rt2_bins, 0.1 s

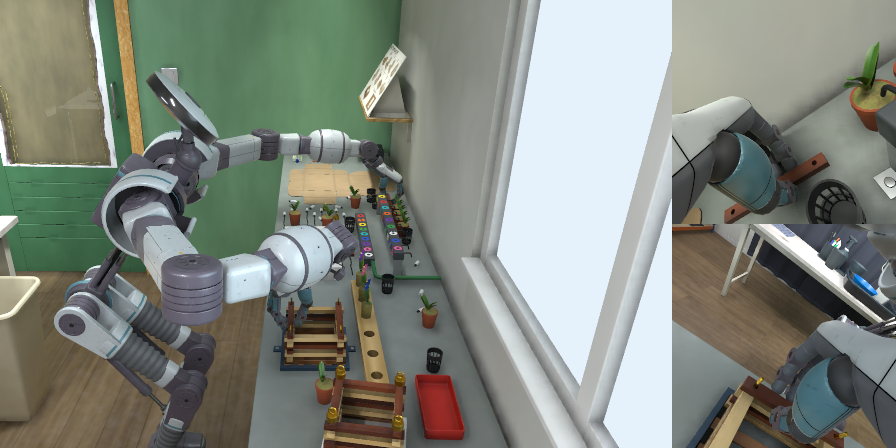R 467 -344 112, -1 1 -100, -100 -5 1, 15, tips 21 39 153, 34 75 155, 9 75 155. L 873 713 22, 0 -1 -100, -100 3 0, 13, tips 21 -40 154, 34 -74 155, 9 -73 156. Base. Camera 507 -1596 976, 5 91 -42, 100 -4 3

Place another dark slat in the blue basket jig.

0 128 128 135 128 128 127 193 128 125 128 128 131 128 128 131 128 128 128 128 128 128 128 255 129 120 126 128 130 127 128 132 127 128 128 128
